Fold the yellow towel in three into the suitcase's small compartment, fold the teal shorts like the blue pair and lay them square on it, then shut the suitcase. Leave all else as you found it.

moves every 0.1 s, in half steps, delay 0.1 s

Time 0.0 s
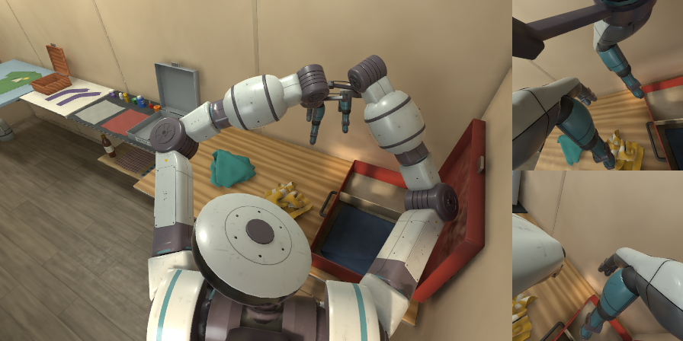C542 R575644483500600500516500599119t521486652i530630654m506630655e626670397 L543644468500600500484500401119t521514652i530370654m506370654e430626433

hold
B500501499
B500504498
B500508495
B501511493
B501515491
B501519489
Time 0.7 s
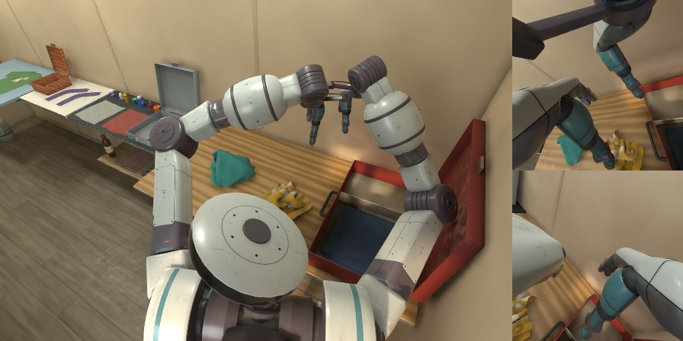C542 R575644483500600500518500598119t521486652i530630654m506630655e623670395 L542644468500600500482500402119t521514652i530370654m506370654e428626435

B502522486
B502525484
B502528483
B502530481
B502532480
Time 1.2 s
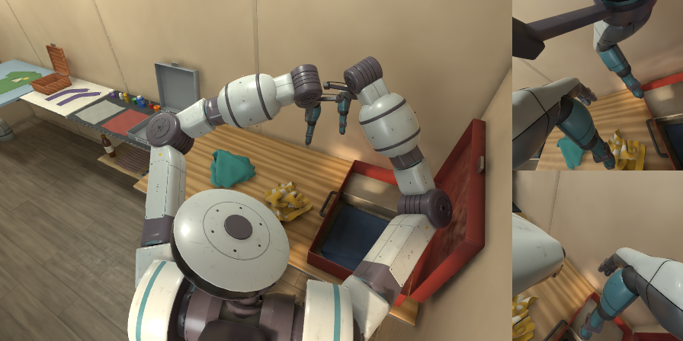C542 R572644481500600500524500597119t521486652i530630654m506630655e616670390 L539644468500600500476500403119t521514652i530370654m506370654e424626442

B503534479
B503536478
B503537476
B503538476
B503538476
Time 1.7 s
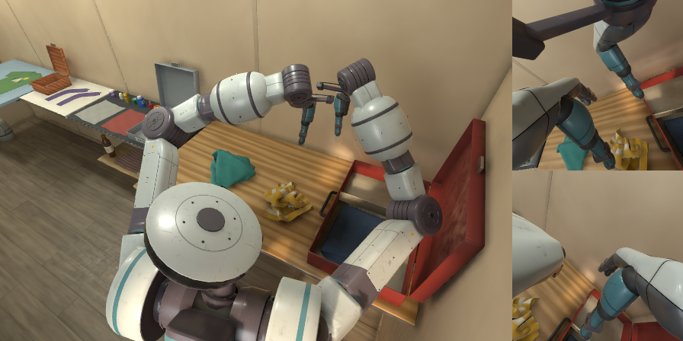C542 R569644478500600500532500595119t521486652i530630654m506630655e605670384 L535644469500600500468500405119t521514652i530370654m506370654e418626453

B503538476
B503537477
B503537477
B503536477
B502535478
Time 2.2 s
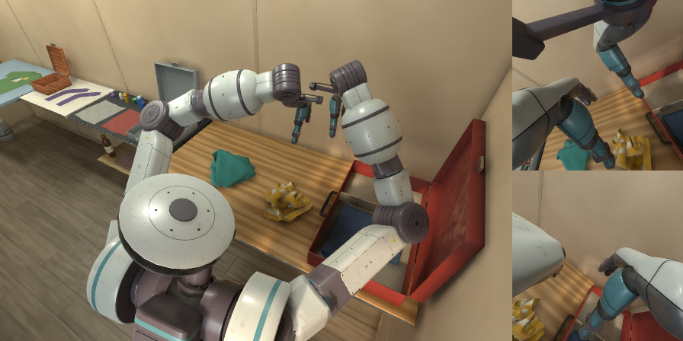C542 R565644476500600500541500591119t521486652i530630654m506630655e593670379 L531644469500600500459500409119t521514652i530370654m506370654e412626464

B502532480
B502530481
B502528483
B502526484
B502522486
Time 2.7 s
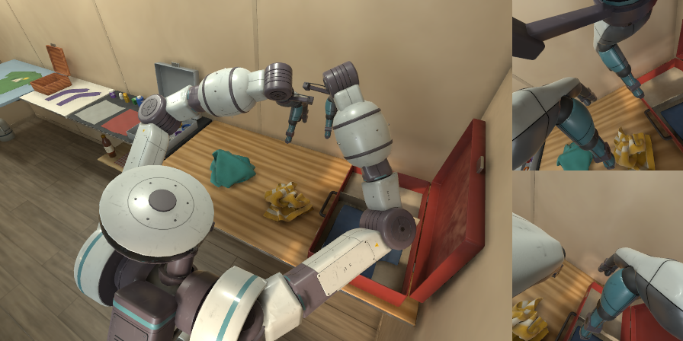C542 R562644474500600500547500588119t521486652i530630654m506630655e583670376 L527644470500600500453500412119t521514652i530370654m506370654e409626473

B501519488
B501515490
B501512492
B501508495
B500505498
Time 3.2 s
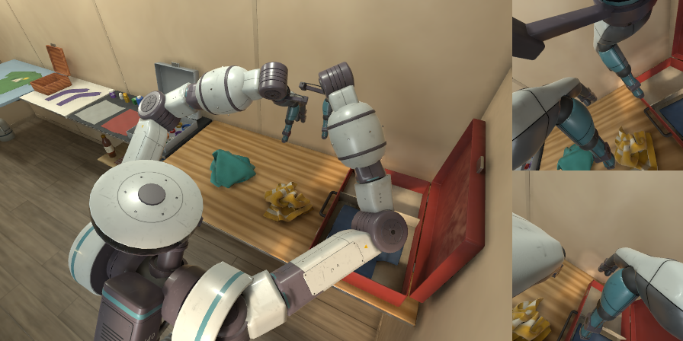C542 R561644473500600500550500586119t521486652i530630654m506630655e578670375 L526644470500600500450500414119t521514652i530370654m506370654e408626478

hold
hold
hold
hold
hold
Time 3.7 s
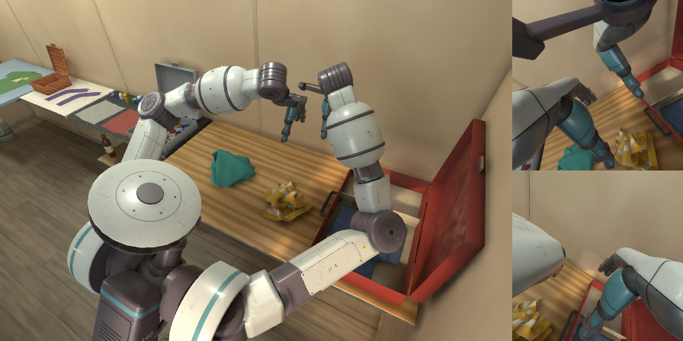C542 R561644473500600500551500586119t521486652i530630654m506630655e577670375 L526644471500600500450500414119t521514652i530370654m506370654e407626478

hold
hold
hold
hold
R500502500 L500502500
Re500498497 Le499498501
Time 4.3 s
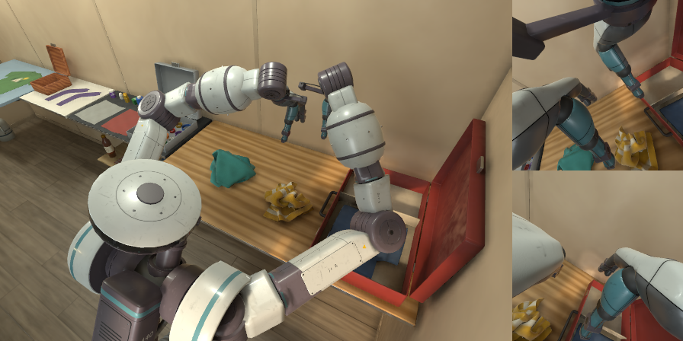C542 R561644473500600500550500586119t521486652i530630654m506630655e577670375 L526644471500600500450500414119t521514652i530370654m506370654e407626478

Re500496494 Le499494501
R500500500e502494493 L500500500e496490501
Re500494492 Le496488501
R500502500e502492490 Le496486501
Re502490487 Le494484502
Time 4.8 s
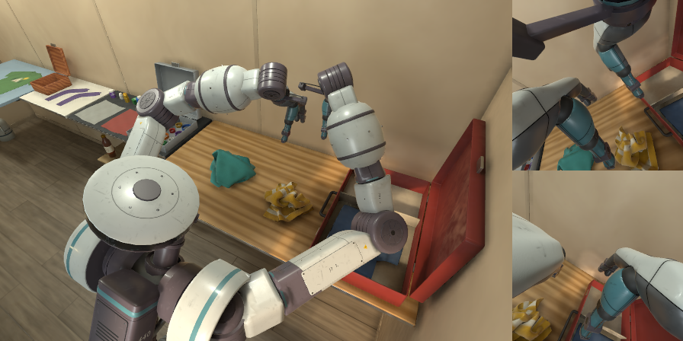C542 R561644473500600500551500586119t521486652i530630654m506630655e578669373 L526644471500600500450500414119t521514652i530370654m506370654e406623478

Re501488486 Le496484504
Re502486485 L500502500e494480502
Re502488485 Le494482502
R500504500e501488486 Le496482504
Re501484483 L501500501e494478502
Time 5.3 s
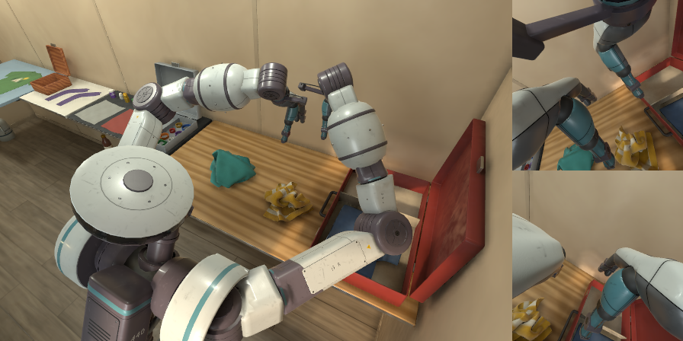C542 R561644473500600500551500586119t521486652i530630654m506630655e578665369 L526645471500600500450500414119t521514652i530370654m506370654e405618479

Re501484483 Le494478502
Re501484483 Le494478502
Re501482483 Le494476502
Re501482483 Le494476502
Re501480483 Le496476501
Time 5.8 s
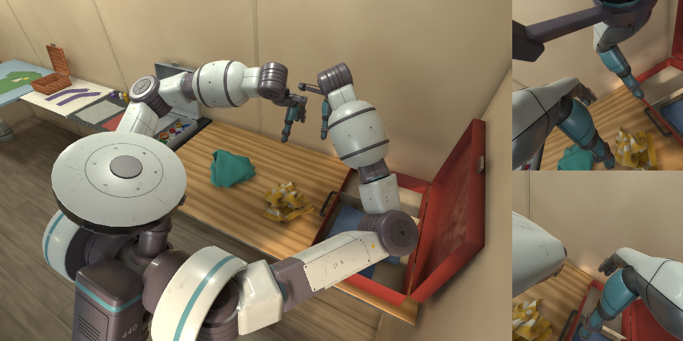C542 R561644473500600500551500586119t521486652i530630654m506630655e578660364 L526645471500600500450500414119t521514652i530370654m506370654e403612479

Re501480483 Le494476500
Re499482484 Le494478500
R499500499e498484486 L500498500e496480501
R500498500e499484487 Le497480500
R500498500e499486490 Le496484498
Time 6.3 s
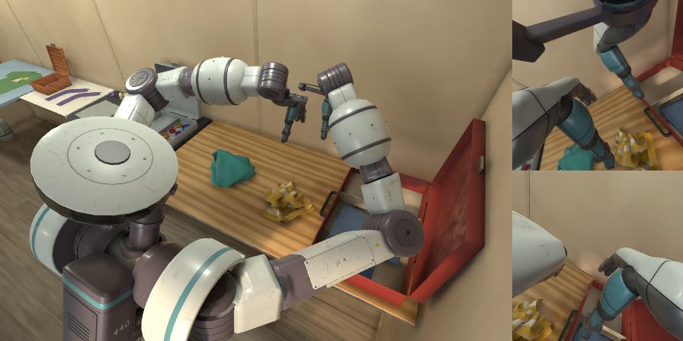C542 R561644473500600500551500586119t521486652i530630654m506630655e578655360 L526645471500600500450500414119t521514652i530370654m506370654e402606479

Re499490493 L500500500e497488500
Le499488499
L500498500
hold
hold
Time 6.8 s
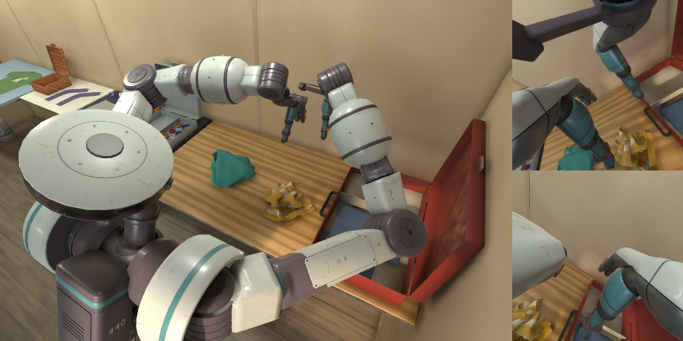C542 R561644473500600500551500586119t521486652i530630654m506630655e578653359 L526645471500600500450500414119t521514652i530370654m506370654e402604479

hold
hold
hold
R495520494500490500500t500503501i500497501m500497500 L493520495t500497501i500503501m500503500
R491542490500480500500t500506502i500496501m500498500 L484542491t500494502i500504501m500502500
R489552488500476500500t500501500i500499500m500499500 L482552489t500499500i500501500m500501500
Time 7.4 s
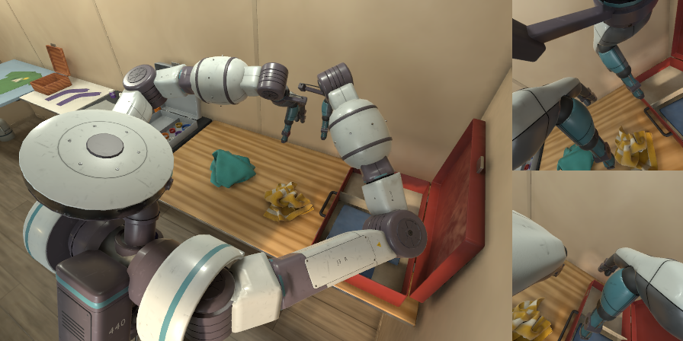C542 R560647472500600500546500589119t521488652i530628654m506629654e579656356 L524648470500600500450500414119t522512652i530372654m506371654e400606480

R488550489500476500500t500502500i500498500m500497500 L484550488t500498500i500502500m500503500e487520509
R489550488500478500500t500504500i500495500m500495500 L484550488t500496500i500505500m500505500e488518508
R488550489500478503500t500507500i500494500m500494500 L482550489t500493500i500506500m500506500e487522509
R488550489500476503500t500506500i500495500m500495500 L482550489t500494500i500505500m500505500e485526510
R489550488500476500500t500505500i500495500m500494500 L484550488t500495500i500505500m500506500e487524509
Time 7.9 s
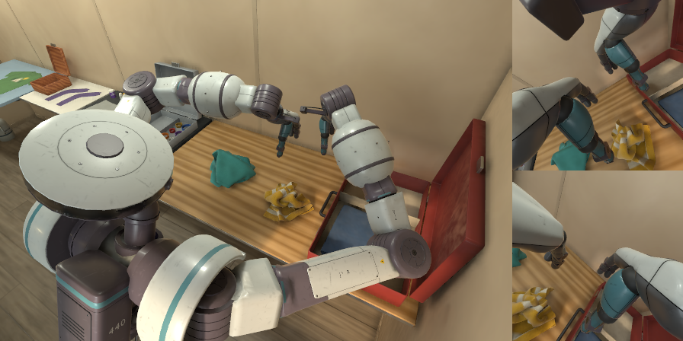C542 R557661469500600500525500597105t522496653i530620655m506623654e580665348 L520662467500600500450500414105t522504653i530380654m506377654e397612483

R489552488500478500500t500506500i500495500m500495500 L484552488t500494500i500505500m500505500e487524509
R489550488500478500500t500506500i500495500m500494500 L482550489500500500500t500494500i500505500m500506500e490520506
R489548488500476500500t500506500i500495500m500495500 L482546489t500494500i500505500m500505500
R488552489500476503500t500506500i500495500m500494500 L481552488t500494500i500505500m500506500
R488552489500478503500t500506500i500495500m500495500 L482552489t500494500i500505500m500505500
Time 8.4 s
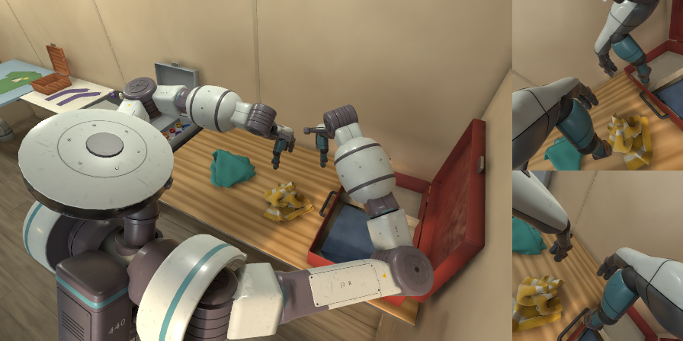C542 R553677466500600500501500600086t522505653i530612655m506613654e580672340 L514677463500600500449500414087t522495653i530388654m506387654e394619484

R491550490500478500500t500505500i500495500m500494500 L485550489t500495500i500505500m500506500
R489550488500476500500t500505500i500495500m500495500 L485550489t500495500i500505500m500505500e490522506
R489550488499476501500t500505500i500495500m500494500e498518480 L482550489500502500500t500495500i500505500m500506500e490520504
R488550489499478501500t500505500i500495500m500495500e498516480 L482548489t500495500i500505500m500505500e490524504
R489550491500478500500t500505500i500495500m500494500 L482548489t500495500i500505500m500506500e493524504
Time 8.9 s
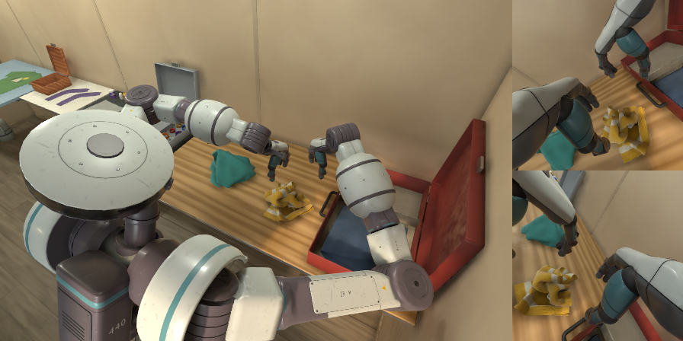C542 R551689463500600500481500598072t522513653i530604654m506605654e580677335 L510689460500600500449500414072t522487653i530396654m506395654e392626486

R489554488500476500500t500504500i500495500m500495500 L482554489i500505500m500505500e491526505
R489550488500476500500t500505500i500494500m500494500 L484550488t500495500i500506500m500506500
R489550488499478501500i500495500m500495500 L482550486i500505500m500505500
R488550489499478501500t500505500i500494500m500494500 L482550489t500495500i500506500m500506500
R488550489500476500500t500507500i500495500m500495500 L482550489t500493500i500505500m500505500e494526502
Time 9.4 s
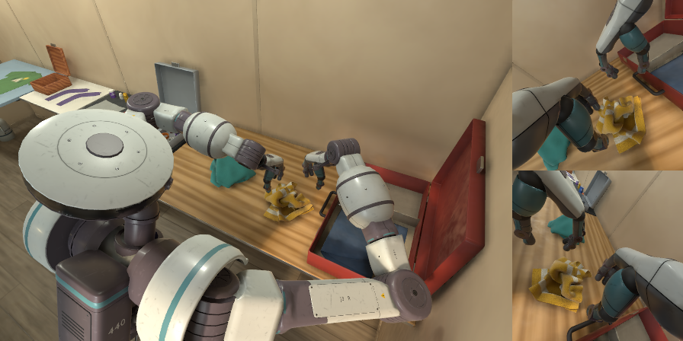C542 R547705460500600500458500591055t522520653i530595655m506596654e579683331 L505705456500600500449500414055t522480653i529405655m506405654e390634487

R489548491500478500500t500503500i500495500m500495500 L484548491t500497500i500505500m500505500e494522502
R495530494500488500500t500503500i500495500m500495500 L490528495t499497500i500505500m500505500
Rt500503500m500496500 L497510497t499497500
hold
Rt500501500i500499500 Lt500497500i500502500m500501500
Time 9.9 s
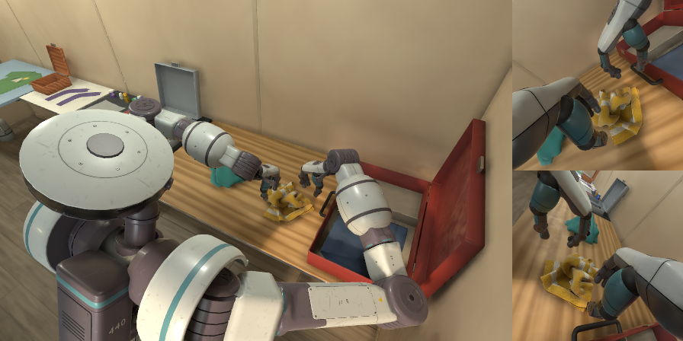C542 R546712459501600500449500586043t522525653i529589655m506589654e578686330 L503712455500600500449500414043t521475653i529411654m506411654e389637487

L500504500t501491499i500507499m500504499
R500500500t500501500i500499500 L497524500t500498500i500502500m500502500
Rt500508499i500495499m500497499 L495546497t500497500i500501500m500503500
Rt500501500i501500500m499500500 L493556495t500497500i500502500m500501500e499530501
Rt500500501i500502500 L493556495t500501500i501500500e500528500
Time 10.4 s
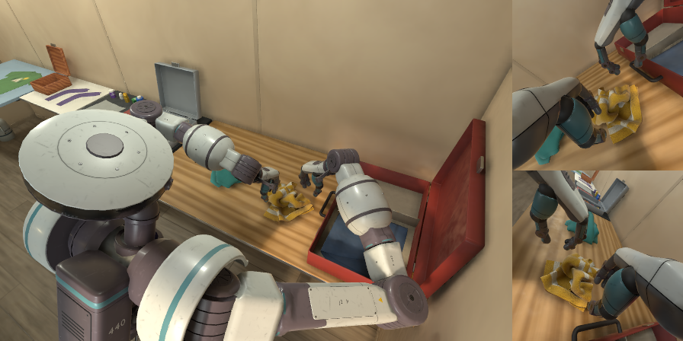C542 R546712458501600500449500586036t522530653i530585654m506587654e578686330 L502718455500600500449500414034t522469653i529415654m506414654e390642487

Rt500498501m500501501 L492556497t500498500i500501500m500502500e497534500
L493558495t500495499i500503500e501534499
L493556495t500500501i500500501m499500500e497534500
L495554497t500499500i500502500m499502500e499532499
L497544503t500492498i500506498m500503499e499524499
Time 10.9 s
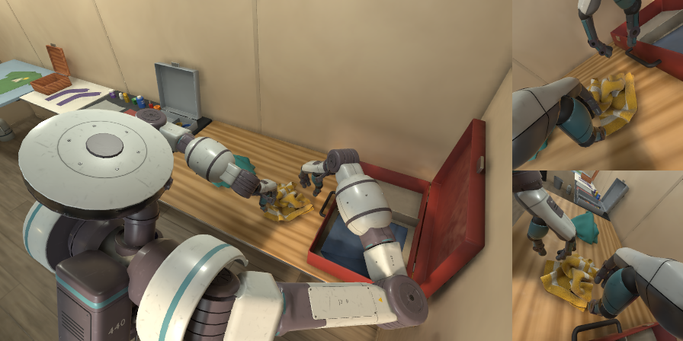C542 R546712458501600500449500586040t521528654i529588654m506588655e578686330 L500734453500600500448500414030t522467653i530417655m506416654e390651487

L501532504t500499500i500502500m500501500e501516499
L504524504t500500501
L503524503t501492499i500505499m500503500
L503518503t500501500i500499500m500500501
L501512501m500500501
